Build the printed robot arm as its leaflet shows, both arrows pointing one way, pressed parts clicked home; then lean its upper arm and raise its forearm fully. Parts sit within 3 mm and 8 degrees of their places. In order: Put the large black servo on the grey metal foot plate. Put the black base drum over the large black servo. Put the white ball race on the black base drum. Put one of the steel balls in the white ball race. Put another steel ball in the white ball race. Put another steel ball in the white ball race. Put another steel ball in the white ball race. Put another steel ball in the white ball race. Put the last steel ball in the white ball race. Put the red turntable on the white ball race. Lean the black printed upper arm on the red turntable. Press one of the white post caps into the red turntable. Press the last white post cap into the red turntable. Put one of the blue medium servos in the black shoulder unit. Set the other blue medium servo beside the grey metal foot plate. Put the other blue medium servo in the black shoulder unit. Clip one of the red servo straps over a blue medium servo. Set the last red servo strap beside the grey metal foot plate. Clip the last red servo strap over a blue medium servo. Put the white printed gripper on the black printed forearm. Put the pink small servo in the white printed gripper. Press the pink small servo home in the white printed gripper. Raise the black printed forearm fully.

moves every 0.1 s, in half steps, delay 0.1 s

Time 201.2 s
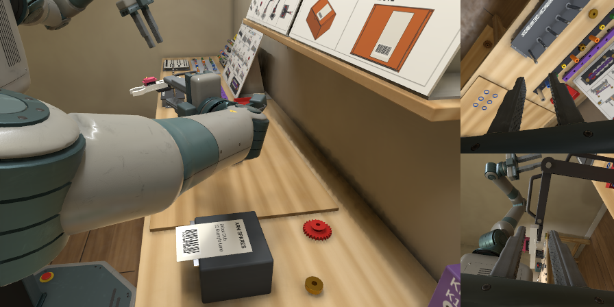C528 R469551416444500583501600500036e465527290 L432551554537593506545476586036e333525570

R472498529
R471498533
R474498531
R480500526
hold
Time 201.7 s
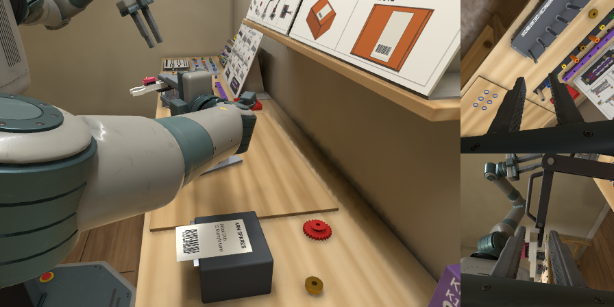C528 R464551422444500583500600501036e466529292 L432551554537593506545476586036e333525570

R494498505
R497498500
R499498498502500499470
hold
hold
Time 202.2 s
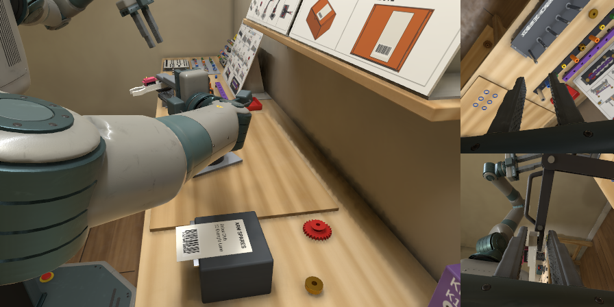C528 R463551424444499583500600501019e467530293 L432551554537593506545476586036e333525570

R499498498
hold
hold
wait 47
R497498497500500500533
hold
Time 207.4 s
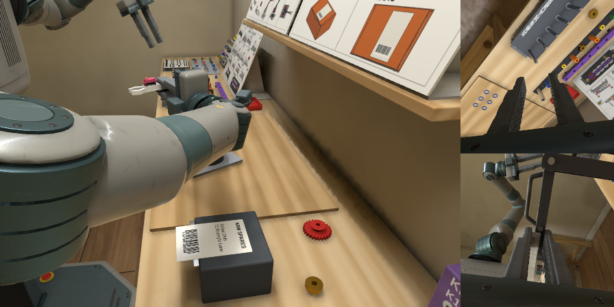C528 R463551424445500583501600501017e467530293 L432551554537593506545476586036e333525570

hold
hold
R495496497
R486494491
R478490484
R470488478
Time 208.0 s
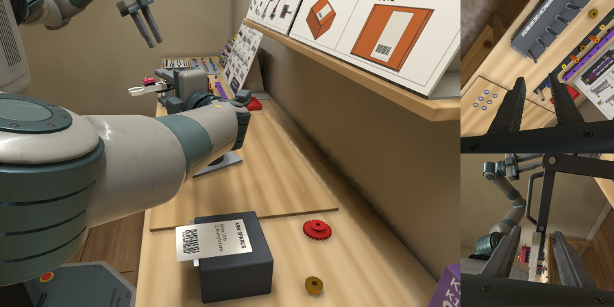C528 R462551424444500583501600501050e466529293 L432551554537593506545476586036e333525570

R466484476e487486476
R468486478
R471488482
hold
hold
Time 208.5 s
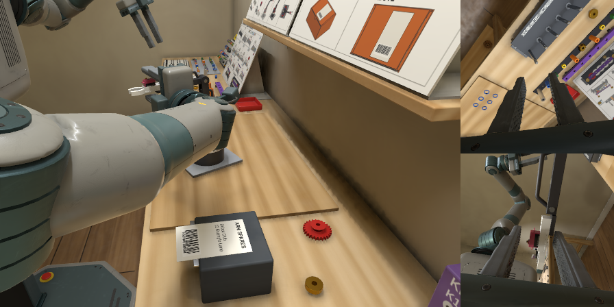C528 R456549420445500583501600501050e463527287 L432551554537593506545476586036e333525570

R497498497500498500500
R497498497500498500463
hold
hold
hold
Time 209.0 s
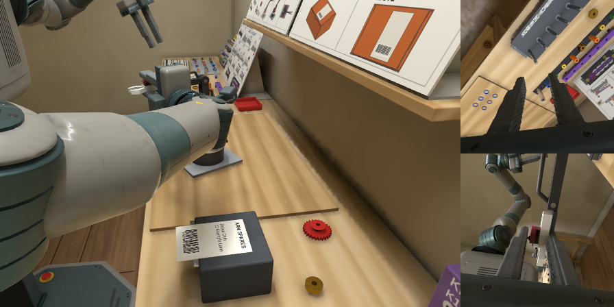C528 R455548420444500583501600501028e463527287 L432551554537593506545476586036e333525570

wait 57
R485506489505500496500
R473514481506500492500
R459524472509500486500
R453528467509500486500
R451532465508500488500
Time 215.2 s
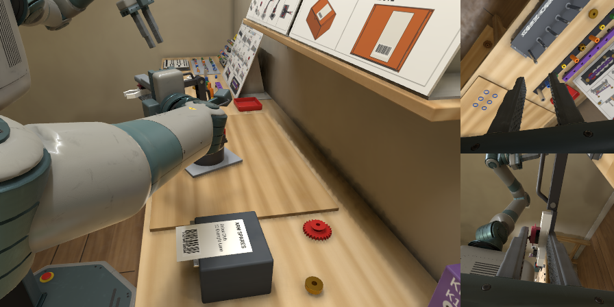C528 R452551418444500583505600503028e461529284 L432551554537593506545476586036e333525570

R455528470506500492500
R470512478500500500500
R484492488494500511500
R495478494489500518500
R497472497487500519500
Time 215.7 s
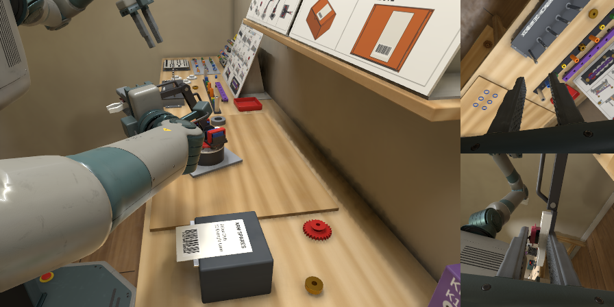C528 R445555412444500583509599506028e455532279 L432550554537593506545476586036e333525570

R499472498487500519500
R500470500487500519500
R502472499486500520500e510472505
R503472500487500519500e510468502
R503474500487500519500
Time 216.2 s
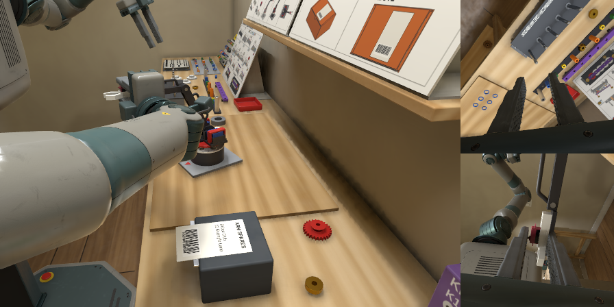C528 R445549413444500583495600497028e456526279 L432551554537593506545476586036e333525570

R503476500489500518500
R503478500490500516500
R503480500491500514500
R503484500492500512500
R503484500492500512500
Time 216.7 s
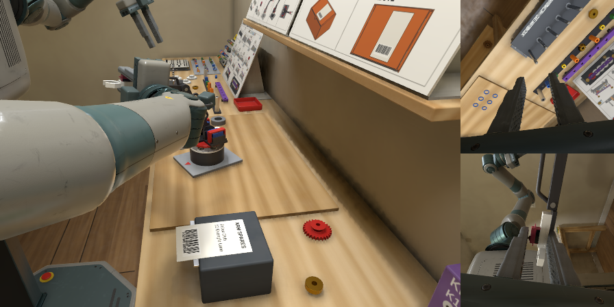C528 R446544413444500583483598489028e458521279 L432551554537593506545476586036e333525570

R503484500492500512500
R503484500492500512500
R503484500492500512500
R503486500494500511500
R499490498
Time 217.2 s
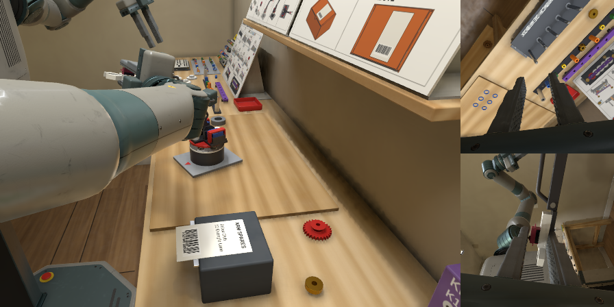C528 R447541414444500583475595483028e459519280 L432551554537593506545476586036e333525570

R496492495
hold
hold
R497498497
hold
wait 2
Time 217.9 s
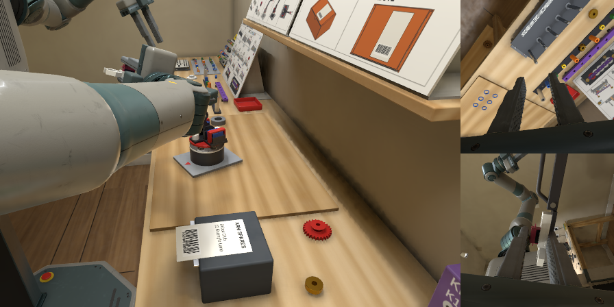C528 R447540414444500583472594481028e459518280 L432551554537593506545476586036e333525570

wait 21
R497498497500500500518
hold
hold
R499500498
R500500497
R508498485
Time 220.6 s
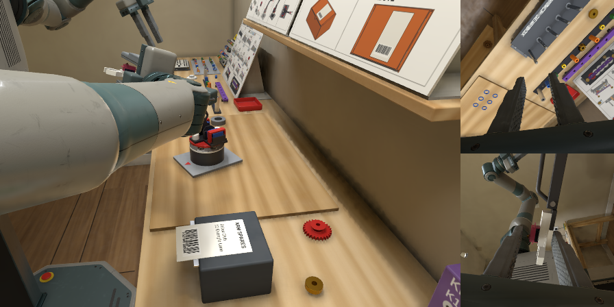C528 R447540414444500583472594481046e459517280 L432551554537593506545476586036e333525570

R519498467
R532498448
R541498435
R545498427e474488473
R546498425e477488477
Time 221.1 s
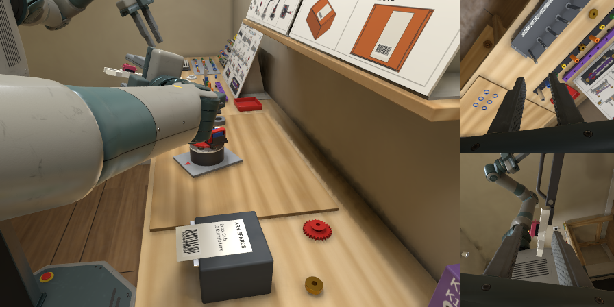C528 R452540407444500583472594481046e456517276 L432551554537593506545476586036e333525570

R542500432e481488482
R535500443
R523498462
L499498498
hold
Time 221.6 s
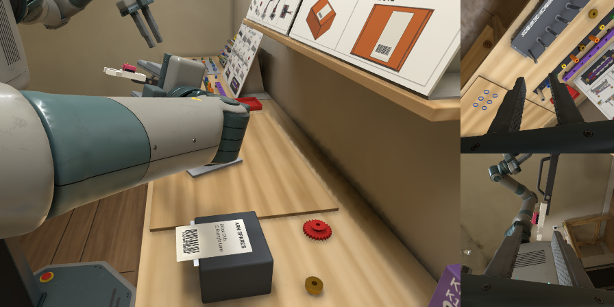C528 R461540394444500583472594481046e451514271 L432550554537593507545476586036e333524570

hold
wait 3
R498498501
hold
hold
hold
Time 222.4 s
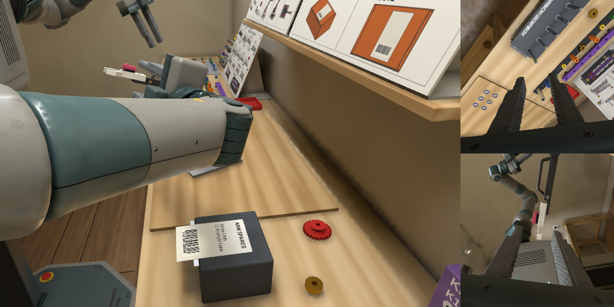C528 R461540393444500583472594481046e451514271 L432550554537593506545476586036e333524570

hold
hold
hold
hold
hold
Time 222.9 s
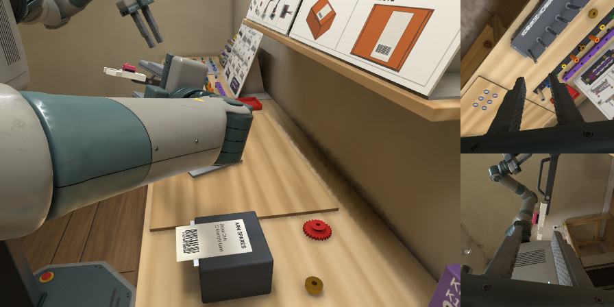C528 R461540393444500583472594481046e451514271 L432550554537593506545476586036e333524570

hold
hold
hold
hold
hold
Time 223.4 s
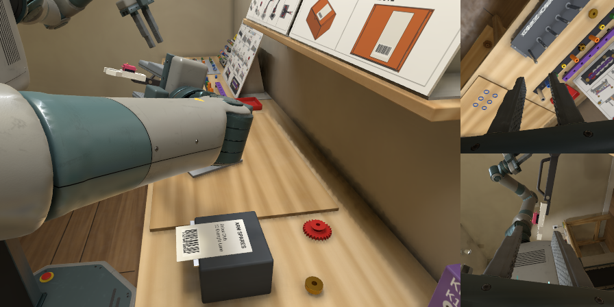C528 R461540393444500583472594481046e451514271 L432550554537593506545476586036e333524570

done
